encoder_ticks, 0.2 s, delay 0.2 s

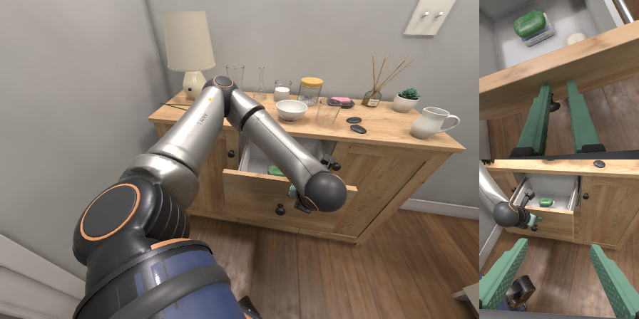R joints 89 45 -36 121 -77 85 31, 366 -76 468, 36 70 -61, 81 -56 -17, 80. L joints 105 43 -115 129 -118 97 117, 415 251 170, 42 44 -80, 54 -82 -16, 20. Torso joints 153. Camera 87 70 594, 43 63 -65, 83 -56 0
3058,2563,1639,3427,1173,3017,2406,80,3243,2535,737,3519,703,3150,3385,20,153

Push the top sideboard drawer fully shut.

3059,2561,1637,3426,1172,3018,2406,80,3256,2624,710,3399,653,3054,3207,20,153
